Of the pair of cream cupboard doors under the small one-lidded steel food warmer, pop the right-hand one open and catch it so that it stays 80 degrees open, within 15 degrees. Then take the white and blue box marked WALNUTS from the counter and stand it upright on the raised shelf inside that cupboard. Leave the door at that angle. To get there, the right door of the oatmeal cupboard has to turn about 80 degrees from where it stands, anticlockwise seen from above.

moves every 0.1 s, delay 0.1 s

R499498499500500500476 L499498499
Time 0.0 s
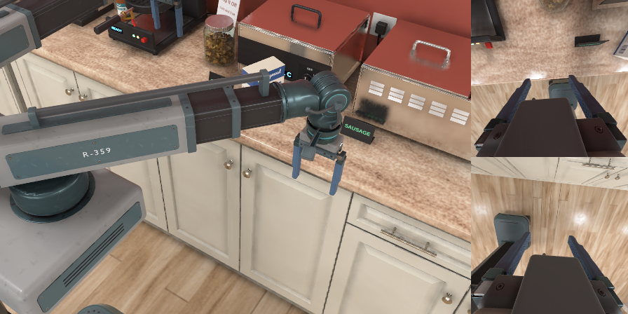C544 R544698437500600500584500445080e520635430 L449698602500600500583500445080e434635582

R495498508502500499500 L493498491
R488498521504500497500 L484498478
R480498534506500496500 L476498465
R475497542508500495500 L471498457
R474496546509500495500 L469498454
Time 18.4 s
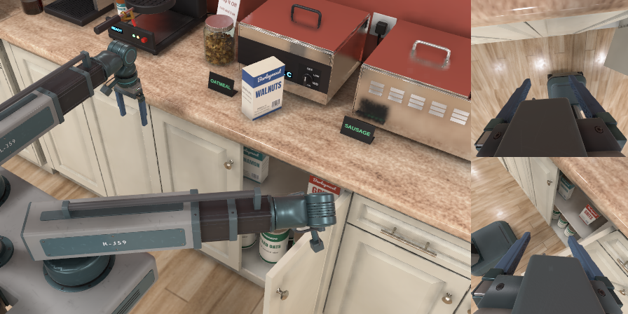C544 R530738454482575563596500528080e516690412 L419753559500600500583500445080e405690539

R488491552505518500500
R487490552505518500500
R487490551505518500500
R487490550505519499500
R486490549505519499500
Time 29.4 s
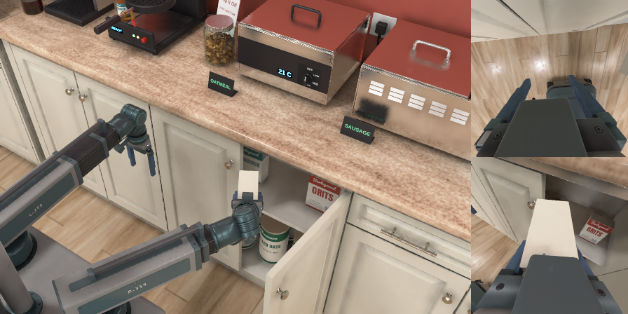C544 R511783503505552586600500494059e485751438 L419814559500600500583500445080e405751539

R499523499e501522500 L499528500e500522500
R500523499e501522500 L500528500e500522500
R500524499e501522500 L500528499e500522500
R499524499e500522500 L500528499e500522499
R499523499e500522500 L499527499e500522500
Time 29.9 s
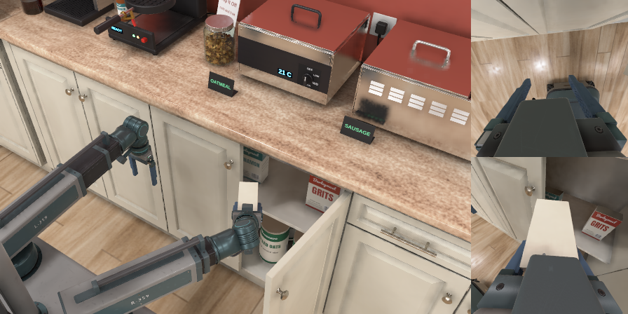C544 R511795503505552586600500494059e485761438 L419825559500600500583500445080e405761539

R499523499e500522500 L499527500e500522500
R500523499e501522500 L499527500e500522500
R499523499e501522500 L500527500e500522500
R499523499e500522500 L500527499e500522500
R499521499e500522500 L499525499e500522499
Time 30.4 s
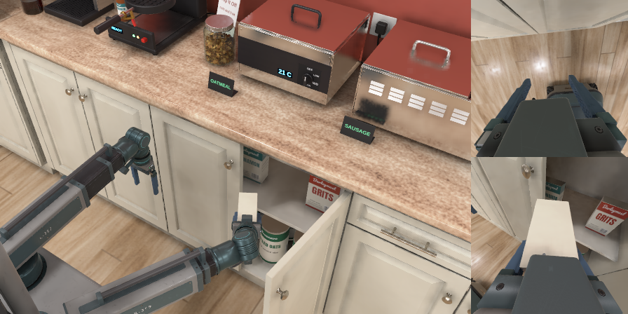C544 R511807503505551586600500494059e485773438 L419837559500600500583500445080e405773539

R500519500e501522499 L499522499e500522500
R500515499e501519499 L499518500e500519500
R500511499e500514499 L500512500e500514500
R499507499e500508500 L500507500e500508500
R499503500e500505501 L500504499e500505500
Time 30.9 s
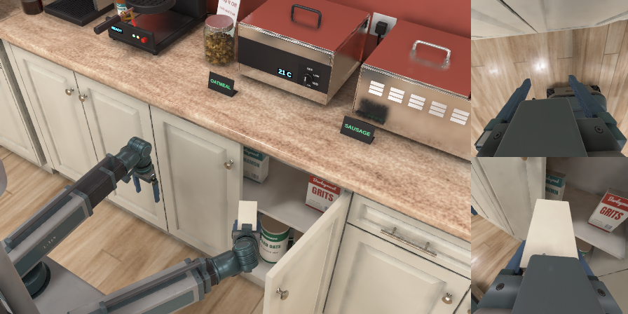C544 R511816503505550586600500494059e485784437 L419847559500600500583500445080e405784539

hold
hold
R500498501 L499498500
R506498512500502500500
R514498524500504499500
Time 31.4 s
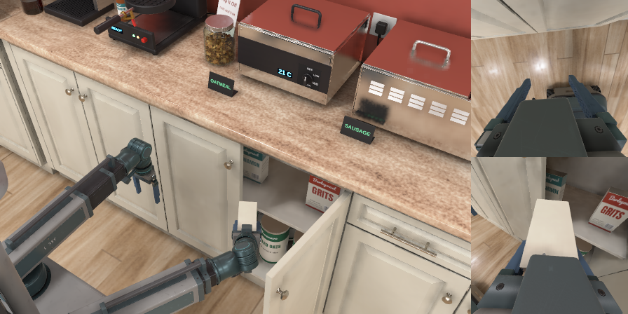C544 R511817504505550587600500494059e485785438 L419848559500600500583500445080e405785539

R521498535500507499500
R524498540500508500500
R525498543500509500500
R525497543500510500500
R525497542500510500500
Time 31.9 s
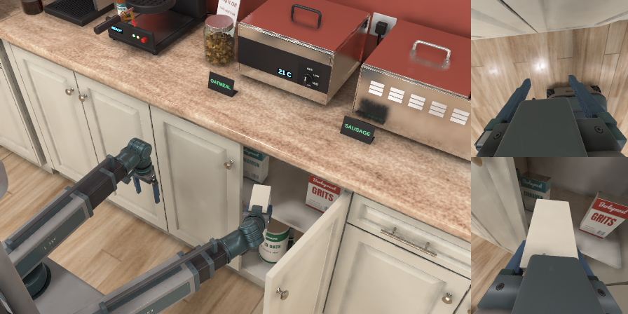C544 R523817525518550585598500480059e491785455 L419848559500600500583500445080e405785539

R525497542500509500500
R524497543500508500500
R523497543500507500500
R521497544500505500500
R519497544
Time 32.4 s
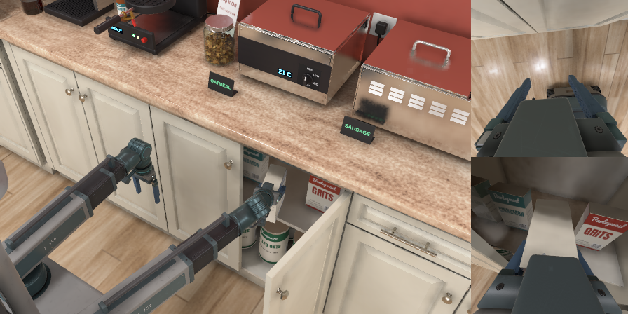C544 R537817548530550581594500465059e499785478 L419848559500600500583500445080e405785539

R516497544
R514498540
R511497532
R508497522
R504497511
